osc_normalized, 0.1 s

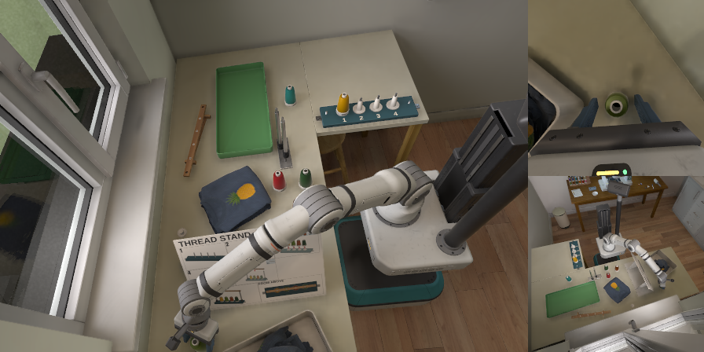R 737 392 863, 20 37 -91, 88 -47 0, 66. Base. Camera 439 497 1907, 6 -52 -85, -99 7 -11

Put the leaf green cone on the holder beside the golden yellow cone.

[0.001, 0.001, -0.008, 0.000, 0.000, 0.000, -0.19, 0.000, 0.000, 0.000]
